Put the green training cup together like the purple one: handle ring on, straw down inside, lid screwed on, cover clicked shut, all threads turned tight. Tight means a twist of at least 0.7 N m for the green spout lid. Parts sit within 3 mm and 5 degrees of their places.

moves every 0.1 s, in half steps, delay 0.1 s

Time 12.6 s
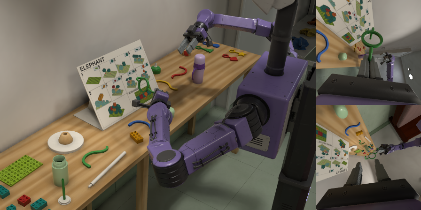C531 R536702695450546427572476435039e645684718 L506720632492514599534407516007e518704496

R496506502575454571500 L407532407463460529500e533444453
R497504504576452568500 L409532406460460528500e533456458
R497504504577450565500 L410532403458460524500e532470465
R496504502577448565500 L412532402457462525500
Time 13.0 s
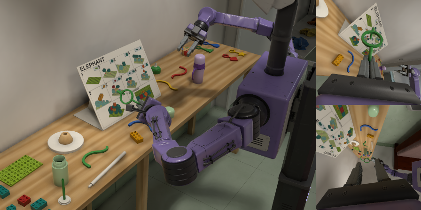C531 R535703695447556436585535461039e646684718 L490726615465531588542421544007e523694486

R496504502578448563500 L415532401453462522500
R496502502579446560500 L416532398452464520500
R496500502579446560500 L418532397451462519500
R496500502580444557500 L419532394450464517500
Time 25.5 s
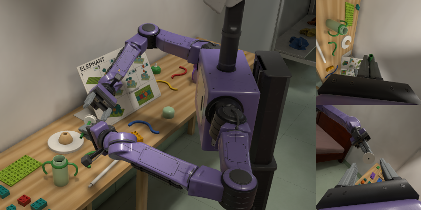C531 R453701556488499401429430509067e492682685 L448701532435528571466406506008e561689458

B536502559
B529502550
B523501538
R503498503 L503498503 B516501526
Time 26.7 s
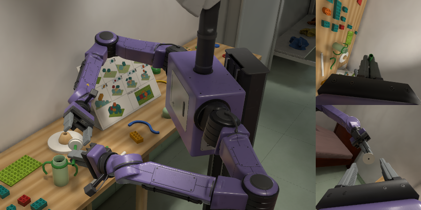C531 R446701526510499400429430494067e454683662 L446701502421528555466406498008e571689455

R501498498500500500494
R501500482
R503500463500500500497
R505500449
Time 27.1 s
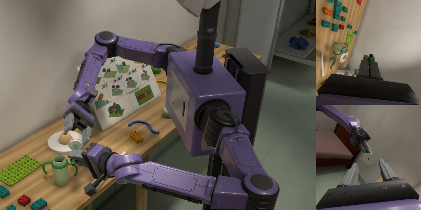C531 R446701526510499400429430494061e454683661 L446701502421528555466406498008e572689455

R505498447498500499500
R505498456
R503500468
R501498482
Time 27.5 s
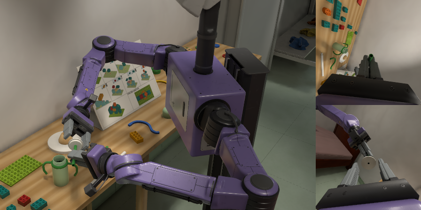C531 R447701517510498401429430494058e453685653 L446701502421528555466406498008e572689455

hold
hold
R500500500500500500483
hold
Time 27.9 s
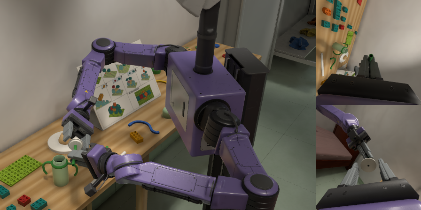C531 R447701514510498401429430494058e452686651 L446701502421528555466406498008e572689455

hold
hold
hold
R499500502500500500495
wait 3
L500500500500500500530
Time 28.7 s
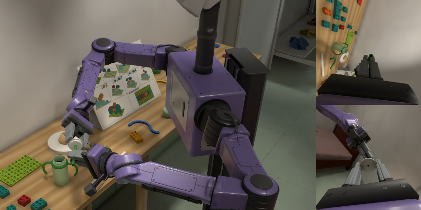C531 R447701514510498401429430494044e452686651 L446701502421528555466406498008e571689455

hold
hold
hold
R501500504 L505498497
R495502530502502499500 L525490485
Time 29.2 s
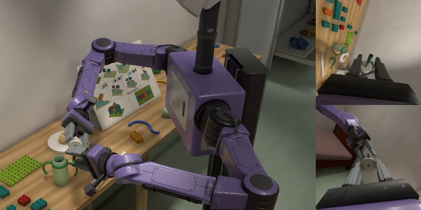C531 R447701515510498401429430494044e452686651 L446701502421528555466406498038e571689455

R489506559509508498500 L547484470495502503500
R476516568520520496500 L553486468479508506500
R470528558534530491500 L546492480462516514500
R464538544543538488500 L525504493451522517500
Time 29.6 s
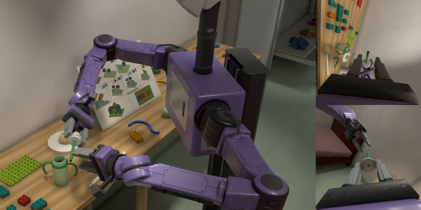C531 R444702523503505400427432494044e453685659 L453699497422529555468405505038e578690457

R459542538548540487500 L508512500447524518500
R458540537550540486500 L500516506447526517500
R458536542550540486500 L499514510446526519500
R462534545551540484500 L502514509446526519500
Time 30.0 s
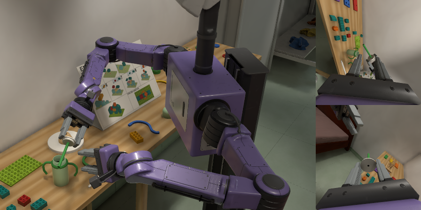C531 R437709530482533407421439494044e455690665 L455701497426538555481409538038e579690457

R463536545551538482500 L502514509446526519500
R465536546550538479500 L500514506448528520500
R465534548551536478500 L498514506449528518500
R468530553551534476500 L496514505449528518500
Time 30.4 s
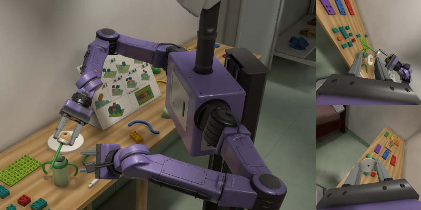C531 R431715538468560427413450497044e455680662 L455704499430547553500425566038e576690456

R471526554552532474500 L496514505448528520500
R475524555550532471500 L497514503450530521500
R478520554549532469500 L495514503450530521500
R480516554548530466500 L492516500451530519500
